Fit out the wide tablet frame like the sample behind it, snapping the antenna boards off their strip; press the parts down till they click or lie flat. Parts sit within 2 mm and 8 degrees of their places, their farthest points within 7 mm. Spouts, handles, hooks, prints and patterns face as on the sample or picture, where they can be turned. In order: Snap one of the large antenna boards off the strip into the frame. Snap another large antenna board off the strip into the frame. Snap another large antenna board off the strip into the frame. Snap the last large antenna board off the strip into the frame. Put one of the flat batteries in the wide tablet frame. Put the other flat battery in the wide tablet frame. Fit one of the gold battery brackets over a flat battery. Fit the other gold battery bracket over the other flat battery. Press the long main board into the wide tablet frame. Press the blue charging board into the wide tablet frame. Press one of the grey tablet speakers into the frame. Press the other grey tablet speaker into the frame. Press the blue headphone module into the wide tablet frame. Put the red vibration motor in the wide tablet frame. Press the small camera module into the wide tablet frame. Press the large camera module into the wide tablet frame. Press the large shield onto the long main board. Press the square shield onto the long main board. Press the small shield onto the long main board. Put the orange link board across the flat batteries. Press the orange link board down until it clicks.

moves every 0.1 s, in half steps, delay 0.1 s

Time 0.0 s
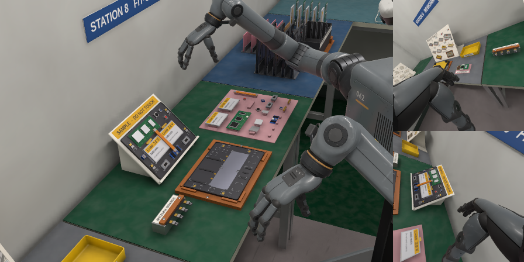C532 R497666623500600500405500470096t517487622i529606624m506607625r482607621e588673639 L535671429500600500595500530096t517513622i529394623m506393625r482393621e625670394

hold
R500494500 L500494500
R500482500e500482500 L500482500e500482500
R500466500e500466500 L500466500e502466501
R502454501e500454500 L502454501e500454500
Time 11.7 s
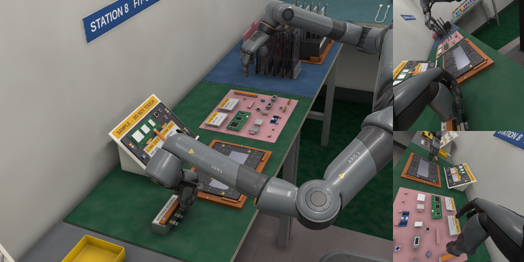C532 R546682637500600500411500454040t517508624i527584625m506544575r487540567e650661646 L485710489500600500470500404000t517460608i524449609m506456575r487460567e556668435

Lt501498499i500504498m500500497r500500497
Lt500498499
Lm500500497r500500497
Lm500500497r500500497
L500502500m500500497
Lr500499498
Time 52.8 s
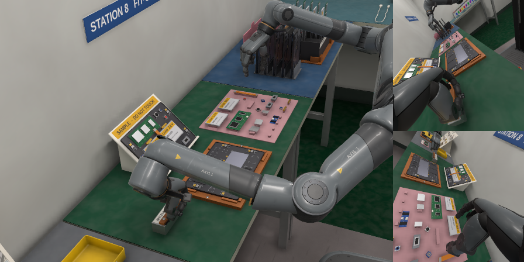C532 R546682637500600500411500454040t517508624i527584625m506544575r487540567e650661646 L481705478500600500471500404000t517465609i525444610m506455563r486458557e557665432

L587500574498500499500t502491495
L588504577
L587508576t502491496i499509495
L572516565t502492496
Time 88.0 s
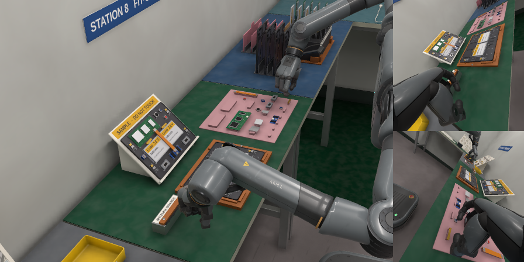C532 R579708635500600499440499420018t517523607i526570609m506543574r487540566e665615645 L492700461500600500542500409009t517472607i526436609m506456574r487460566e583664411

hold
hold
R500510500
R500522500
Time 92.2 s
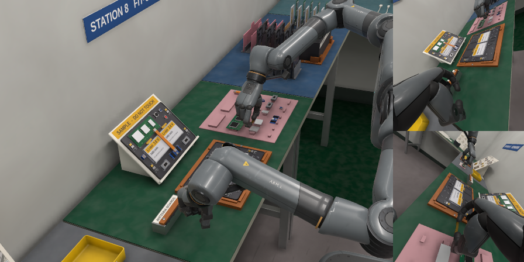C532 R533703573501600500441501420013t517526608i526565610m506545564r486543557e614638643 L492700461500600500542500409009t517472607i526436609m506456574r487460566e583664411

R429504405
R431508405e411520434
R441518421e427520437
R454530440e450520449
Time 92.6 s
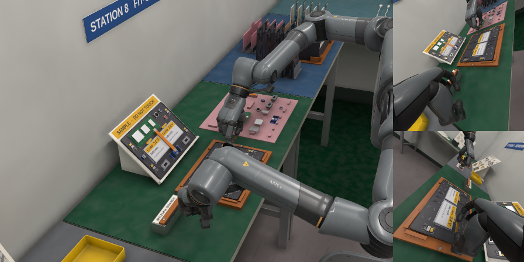C532 R518704552501600500441501420013t517526608i526565610m506545564r486543557e595643630 L492700461500600500542500409009t517472607i526436609m506456574r487460566e583664411

R474536469
R490534493
R499522502
hold
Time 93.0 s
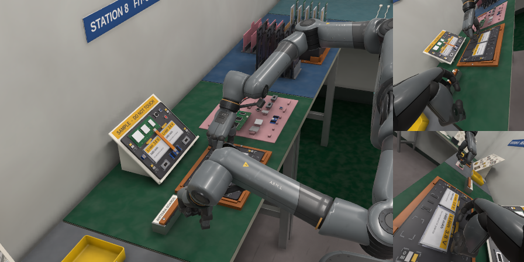C532 R513711545500600500441501420013t517526608i526565610m506545564r486543557e591646625 L492700461500600500542500409009t517472607i526436609m506456574r487460566e583664411

hold
hold
R501504503t501509497i499490495
R501508503t502512495i499487493
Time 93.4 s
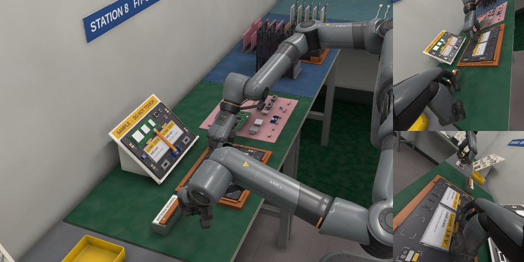C532 R513712545500600500440500420013t517526608i526565610m506545564r486543557e592647625 L492700461500600500542500409009t517472607i526436609m506456574r487460566e583664411

R502510501
R500510500t502513495i499486493
R500508500
R500506500
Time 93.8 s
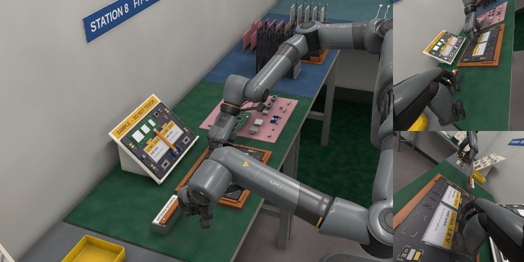C532 R513714546500600500440500420013t517526608i526565609m506545564r486543557e592648625 L492700461500600500542500409009t517472607i526436609m506456574r487460566e583664411

R502512501501502498500
R503520499503502497500
R504528500503500497500
R504534502504500495500
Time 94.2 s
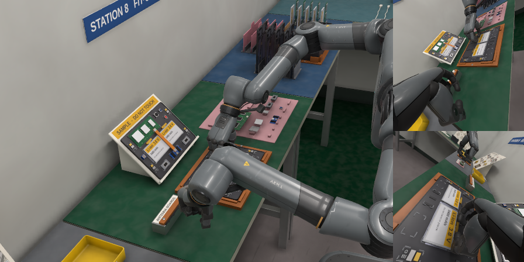C532 R513714546500600501440501420013t517525608i526565609m506545564r486543557e591648624 L492699461500600500542500409009t517472607i526436609m506456574r487460566e583664411

R504536502
hold
hold
R504522502498498499500t502512497i499488496
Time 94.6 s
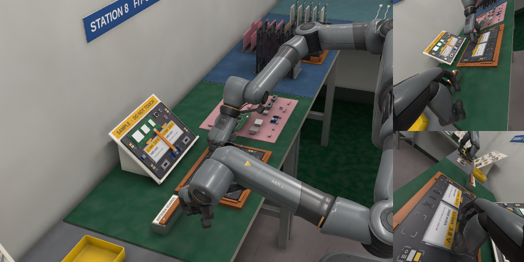C532 R513715546501600502440502420014t516525607i526565608m506545564r486543557e591648624 L493699461500600500542500409009t517472607i526436609m506456574r487460566e583664411

R504510502497498503500t501508498i499491498
R502504501497500501500t501503499i500497499
R502500501t500499500i500500499
R500498500t500498499i500501499
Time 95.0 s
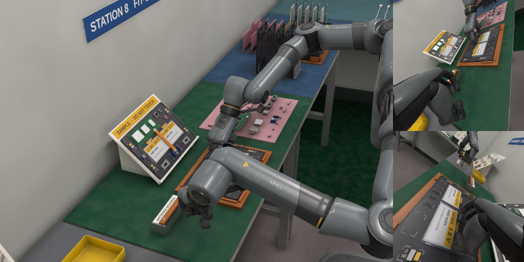C532 R513715546500600500440500420014t517525608i526565609m506545564r486543557e592649625 L492700461500600500542500409009t517472607i526436609m506456574r487460566e583664411

Ri500501499
Rt500499500i500502500m500500501r500500501
R502496501t501502501i500501501m500498511r500498510
R502490501t501502500i500499500
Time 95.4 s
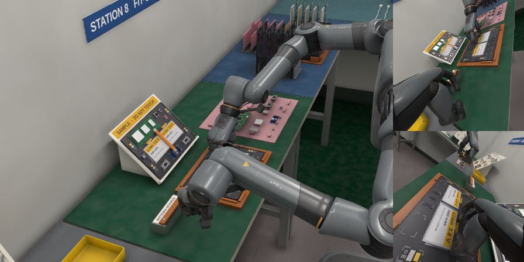C532 R513714545500600500440500420016t517524607i526567608m506545564r486543557e592649625 L492700461500600500542500409009t517472607i526436609m506456574r487460566e583664411

R501480503500502500500t501502501i500500501m500499509
R502470510500510500500t500502500i500498500
R505462524499520502500t500501500i500500501
R512468547499536502500
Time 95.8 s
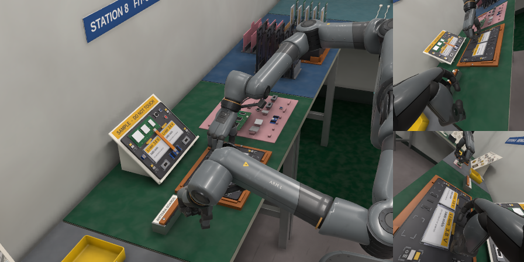C532 R514709547500600500436500423012t517526608i526566609m506543575r487541566e593647626 L492700461500600500542500409009t517472607i526436609m506456574r487460566e583664411

R521480566500550500500i500501500
R523490576500556500500
R522496582500558500500e556502541
R522500582500556500500
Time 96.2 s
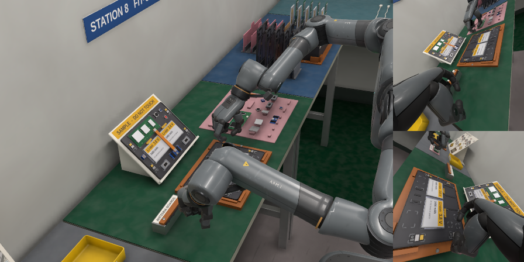C532 R518705562500600500412500452012t517526607i526567609m506544575r487541566e603646635 L492700461500600500542500409009t517472607i526436609m506456574r487460566e583664411

R523500580500556500500
R523500580500556500500
R522500582500558500500
R522502582500558500500
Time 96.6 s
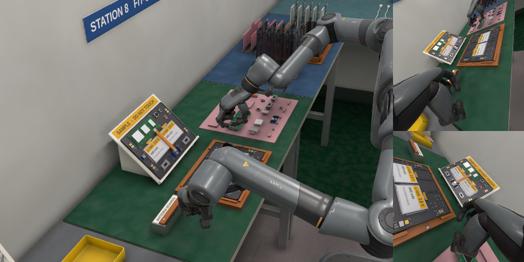C532 R523705580499600500400499494012t517526607i526567609m506544575r487541566e614648642 L492700461500600500542500409009t517472607i526436609m506456574r487460566e583664411

R523502580500556500500e533494515
R521502575501556498500
R519504565501554498500
R516506558500548500500
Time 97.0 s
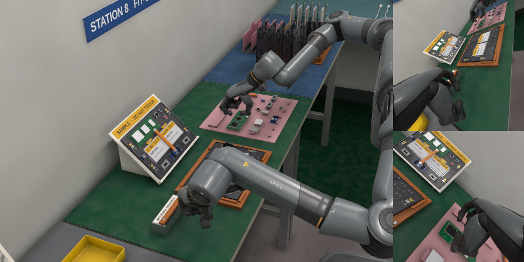C532 R527705597500600500407500536012t517526607i526567609m506544575r487541566e622647645 L492700461500600500542500409009t517472607i526436609m506456574r487460566e583664411

R513508545500538500500
R507514527500522500500
R503516512
R500510504
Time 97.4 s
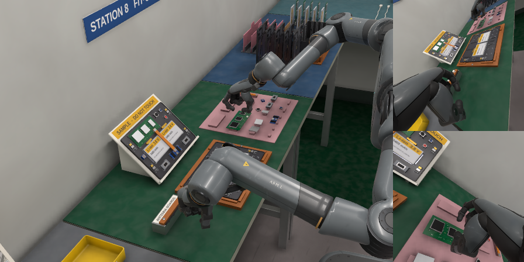C532 R530708606499600500418500557012t517526607i526567609m506544575r487541566e624649646 L492700461500600500542500409009t517472607i526436609m506456574r487460566e583664411

hold
hold
hold
R500512500
R502522501
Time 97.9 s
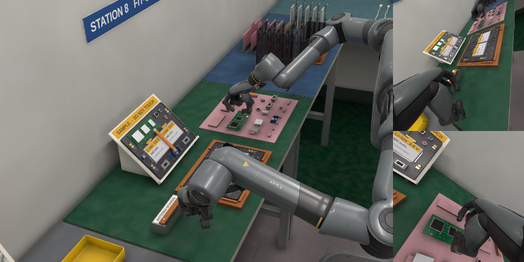C532 R530708606500600500418500557012t517526607i526567609m506544575r487541566e624649646 L492700461500600500542500409009t517472607i526436609m506456574r487460566e583664411

R503526499
R501522498
R500520500
R500516500
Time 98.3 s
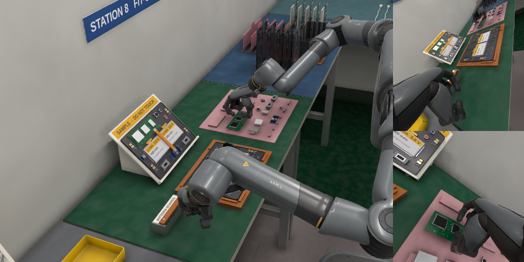C532 R530713606500600500418500557012t517526607i526567609m506544575r487541566e624652645 L492700461500600500542500409009t517472607i526436609m506456574r487460566e583664411

R500512500
R500506500
R500502500
hold
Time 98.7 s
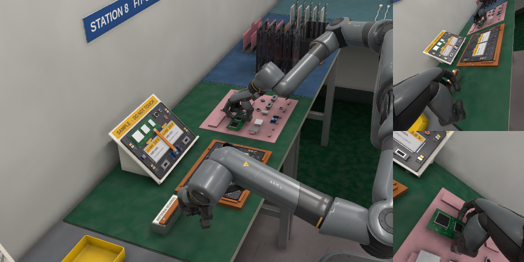C532 R530716606500600500418500557012t517526607i526567609m506544575r487541566e624653645 L492700461500600500542500409009t517472607i526436609m506456574r487460566e583664411

Rt500505500i500495500
hold
Ri500495500
Rt500497500i500499500
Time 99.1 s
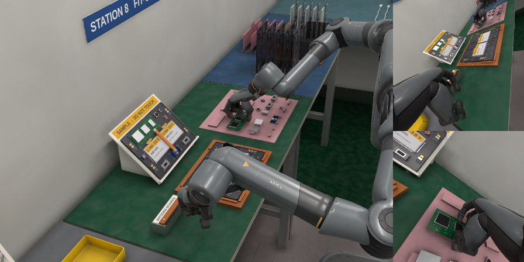C532 R530716606500600500418500557008t517529608i525563609m506544575r487541566e624653645 L492700461500600500542500409009t517472607i526436609m506456574r487460566e583664411

Rt500500499i500498498m500500499
Rt501503498i500496497m500500497r500500497
Rt501506498i500494497
Rm500500497
Rm500500497r500500497
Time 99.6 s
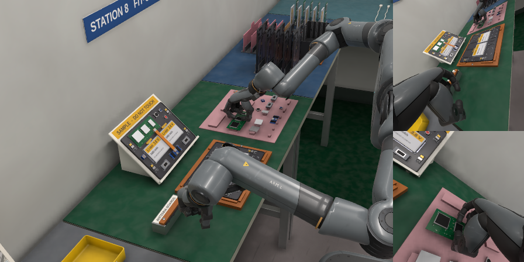C532 R530716606500600500418500557008t517528607i525562608m506544573r487541564e624653645 L492700461500600500542500409009t517472607i526436609m506456574r487460566e583664411

Rm500500497
Rm500500497r500500497
Rm500500497r500500497
hold
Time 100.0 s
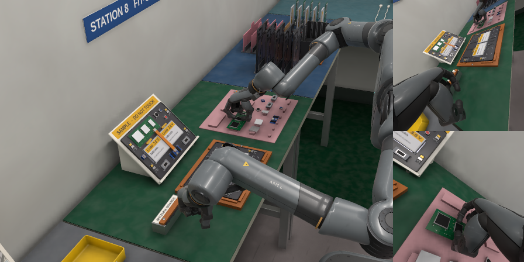C532 R530716606500600500418500557008t517528608i525562608m506544569r487541561e624653645 L492700461500600500542500409009t517472607i526436609m506456574r487460566e583664411

R500492500t501509496i499491496m500500497r500501497e497490501
R500476500t501512495i499489495m500500497e497482503
R493460486
R483446460t502513495i499488494m500501498r500501499
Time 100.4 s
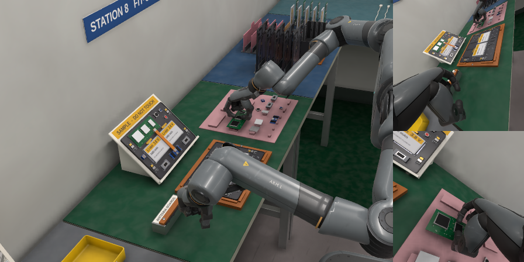C532 R530714606500600500418500557008t517528608i525562609m506544566r487542558e624651645 L492700461500600500542500409009t517472607i526436609m506456574r487460566e583664411

R472454430501500498500r500501499
R459474410e419512460
R452488396e411520445
R454496392e413520435
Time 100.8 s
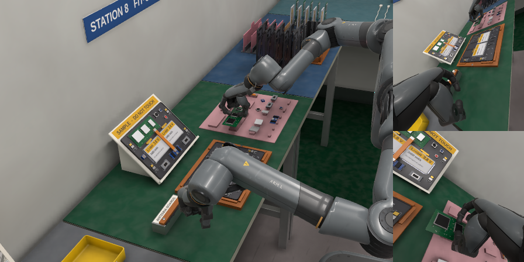C532 R524705592500600500418500557009t517528608i525562609m506545564r486543557e612652640 L492700461500600500542500409009t517472607i526436609m506456574r487460566e583664411

R455500390e418518428
R454500392e423512422
R454500392e429504418
R455498395
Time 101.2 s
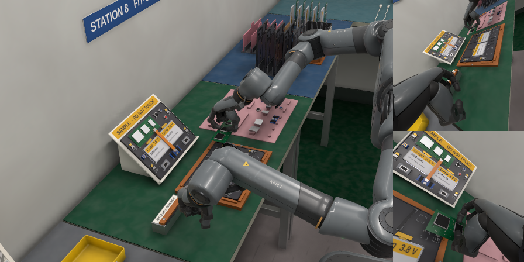C532 R514705568501600500418500557009t517528608i525562609m506545564r486543557e593656624 L492700461500600500542500409009t517472607i526436609m506456574r487460566e583664411

R456500393
R455502395
R459508405e463496407
R467516422e476496421
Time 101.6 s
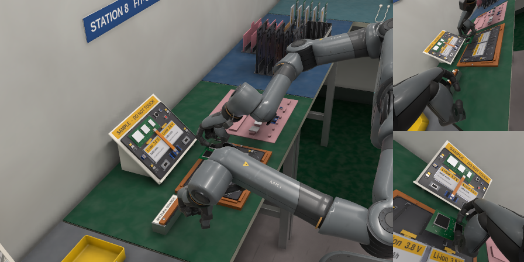C532 R504705544501600501418500557009t517528608i525562609m506545564r486543557e581656602 L492700461500600500542500409009t517472607i526436609m506456574r487460566e583664411

R479524449e488502444
R490528478
R497522497
hold
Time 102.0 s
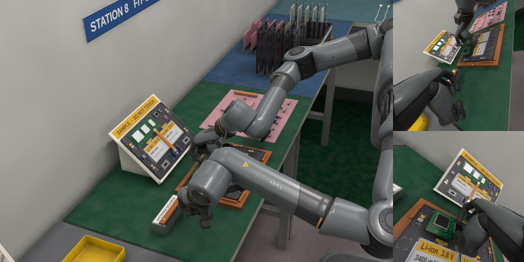C532 R499710532501600501418500557009t517528608i525562609m506545564r486543557e577656589 L492700461500600500542500409009t517472607i526436609m506456574r487460566e583664411

R499502502499500502500
hold
hold
R499506502
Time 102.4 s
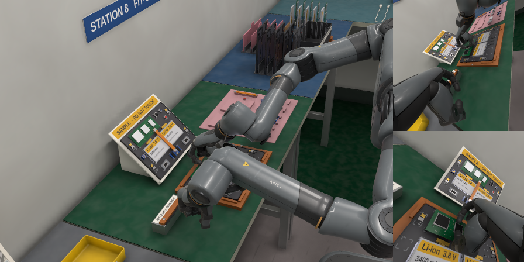C532 R498711532500600500418500557009t517528608i525562609m506545564r486543557e577657589 L492700461500600500542500409009t517472607i526436609m506456574r487460566e583664411

R499512502498502499500
R500512500
R498510499498502499500
R500508500498502499500
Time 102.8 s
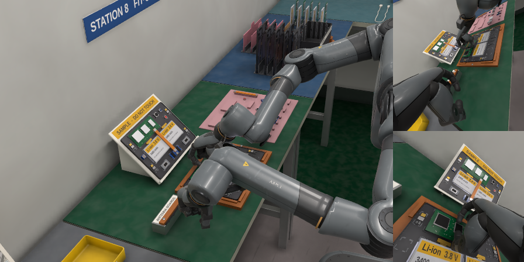C532 R498713532500600500418501558009t517528608i525562609m506545564r486543557e578658589 L492700461500600500542500409009t517472607i526436609m506456574r487460566e583664411

R500506500
R502512501
R504522502
R504532502499500497500
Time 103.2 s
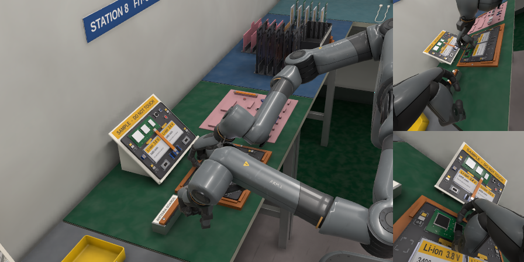C532 R498714532500600499419501558009t517528608i525562609m506545564r486543557e578658588 L492699461500600500542500409009t517472607i526436609m506456574r487460566e583664411

R504540502
R503540503
R503538503
hold
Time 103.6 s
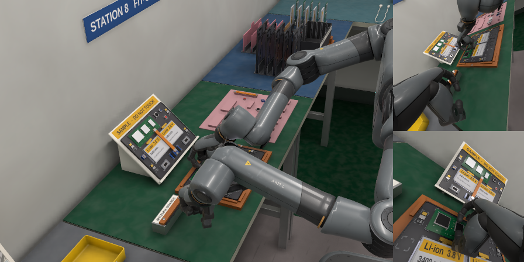C532 R498715532499600498419501558009t517529606i525563608m506545564r486543557e578659588 L493699461500600500542500409009t517472607i526436609m506456574r487460566e583664411

hold
R501524503t502511497i499488496
R499512502t501508498i499491497
R499504502t501503499i500497499
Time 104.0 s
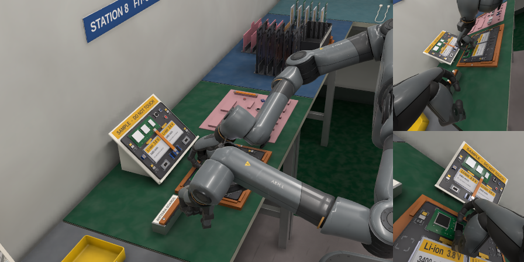C532 R498715532501600498419502558009t517529607i525563608m506545564r486543557e578659588 L492700461500600500542500409009t517472607i526436609m506456574r487460566e583664411

R499498502t500500499i500501500
Rt500498499i500502500
R499498502
R500496500
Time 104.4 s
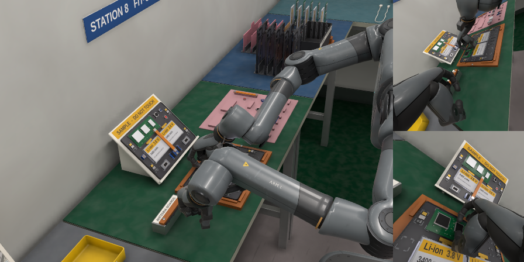C532 R498715532501600498419502558010t517528606i526564608m506545564r486543557e578659588 L492700461500600500542500409009t517472607i526436609m506456574r487460566e583664411

R500494500t501501502i500500501m500499511r500498510
R500482500t501501501i500499500e496486505
R505466504t501500502i500500501
R524458526t500501500i500499500r500500503
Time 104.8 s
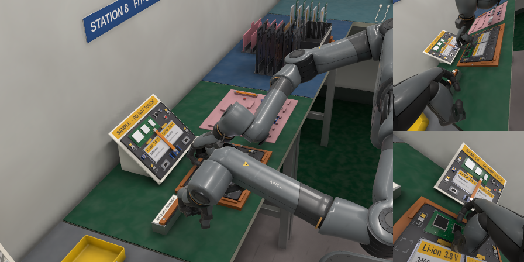C532 R498712532501600498419502558010t517528607i526564608m506543573r487540565e577658589 L492700461500600500542500409009t517472607i526436609m506456574r487460566e583664411

R544456553i500500501
R563472574502500501500t500501500
R576488589e546506604
R581498593e556504604
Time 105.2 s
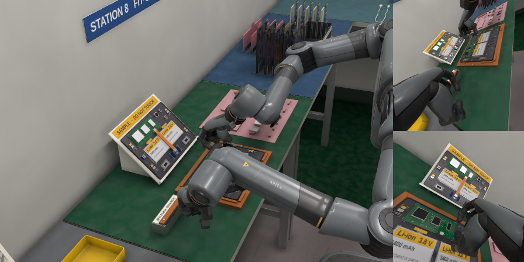C532 R509704545500600499419501558009t517528607i526564609m506544575r487541567e581657603 L492700461500600500542500409009t517472607i526436609m506456574r487460566e583664411

R582502591e565502599
R582502591e575502593
R581502593e583496588
R579502592e589490579
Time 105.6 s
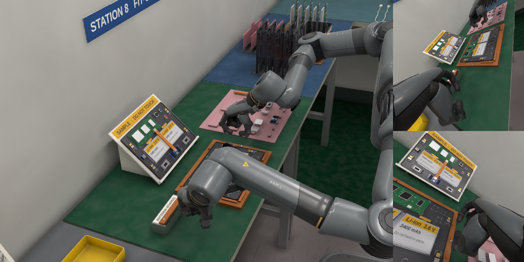C532 R526704565500600499419501558009t517528608i526564609m506544575r487541567e596658625 L492700461500600500542500409009t517472607i526436609m506456574r487460566e583664411

R581502593e601480578
R580500591e604470566
R575500586503500499500e606466556
R556502562e580470536
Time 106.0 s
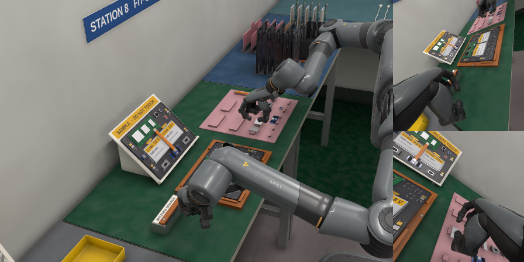C532 R544704585500600499419501558009t517528608i526564609m506544575r487541567e617653642 L492700461500600500542500409009t517472607i526436609m506456574r487460566e583664411

R534502537
R522502525
R520502524
R522500525
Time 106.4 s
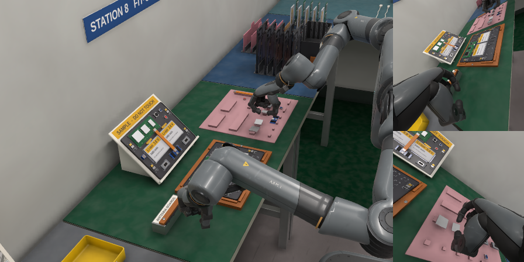C532 R551704594500600500419500558009t517528608i526564609m506544575r487541567e631648648 L492700461500600500542500409009t517472607i526436609m506456574r487460566e583664411

R521500522e537502506
R521502522500498500500e553552495
R525506528e574596481
R532512536e587608467
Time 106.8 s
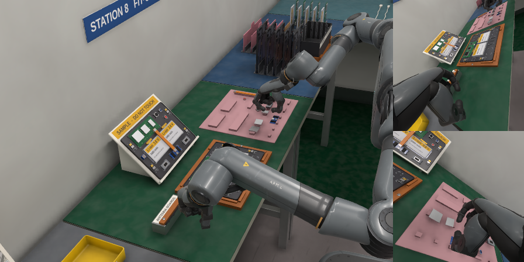C532 R556704600500600499418501557009t517528608i526564609m506544575r487541567e645657647 L492700461500600500542500409009t517472607i526436609m506456574r487460566e583664411

R535516540e587598458
R529522533e569574459
R516530518e540544470
R506526507
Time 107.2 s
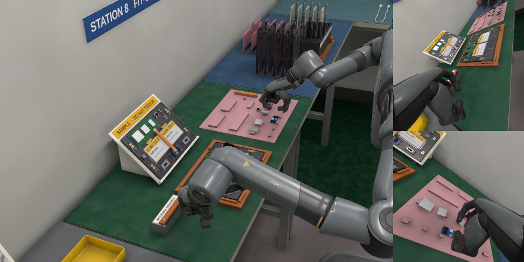C532 R562708606500600499418500558009t517528608i526564609m506544575r487541567e658671641 L492699461500600500542500409009t517472607i526436609m506456574r487460566e583664411

R501512503
R500504500
hold
hold
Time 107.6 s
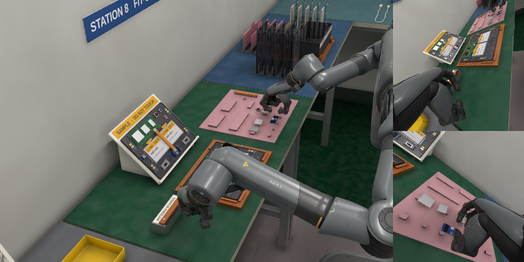C532 R562711607500600500418500558009t517528608i526564609m506544575r487541567e661673639 L492700461500600500542500409009t517472607i526436609m506456574r487460566e583664411

R500506500
R500516500
R499522502500502500500
R499524502
R500522500
